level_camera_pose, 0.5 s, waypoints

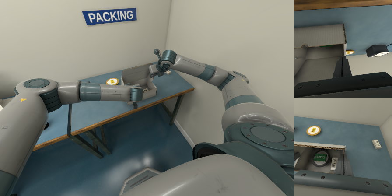R 38 448 632, -27 78 56, 91 3 40, 2. L -159 491 539, -40 54 74, -87 3 -49, 2. Base. Camera 1410, 0 74 67, 100 0 0
R510612408473578556591503540002 L460623385460554574413503451002 B500500500

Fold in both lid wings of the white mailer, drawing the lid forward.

R511615406470572563591502541000 L461625384458546579412503452000
